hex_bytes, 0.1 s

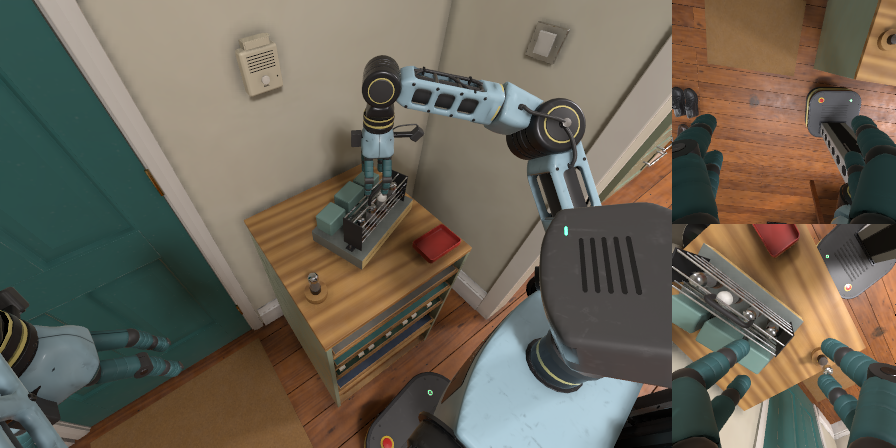R 67 475 534, 0 100 0, 2 0 -100, 60, tips 19 -37 131, 19 40 131, -19 40 131, -19 -40 131. L -265 365 69, 0 100 0, 75 0 66, 112, tips 19 66 131, 19 -66 131, -19 -66 131, -19 66 131. Base. Camera 1592, -3 77 64, 100 4 0

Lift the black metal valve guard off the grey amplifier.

85376588E8067FA659A488008318008007CF8008007CF800800831800800800800800800800000800800800800800800800800800800800800800800800
